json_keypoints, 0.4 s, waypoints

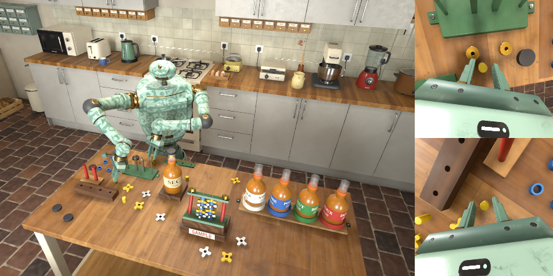R 526 -401 42, 7 -39 -92, -98 -17 0, 38. L 394 -164 42, 21 -32 -92, -83 -56 0, 38. Base. Camera 1839 -322 1106, -79 29 -54, 33 94 2
{"right": {"points": [518.0, -354.6, 152.1, 554.2, -396.1, 41.6, 497.5, -406.1, 41.8]}, "left": {"points": [368.2, -125.1, 152.6, 369.7, -180.0, 42.0, 417.8, -147.5, 41.7]}, "base": [0.0, 0.0, 0.000]}

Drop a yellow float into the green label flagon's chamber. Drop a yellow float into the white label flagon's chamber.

{"right": {"points": [517.5, -354.6, 152.4, 542.4, -398.1, 42.0, 508.4, -404.1, 42.1]}, "left": {"points": [368.8, -125.3, 153.0, 382.8, -171.7, 42.4, 405.8, -156.2, 42.3]}, "base": [0.1, -0.1, 0.000]}
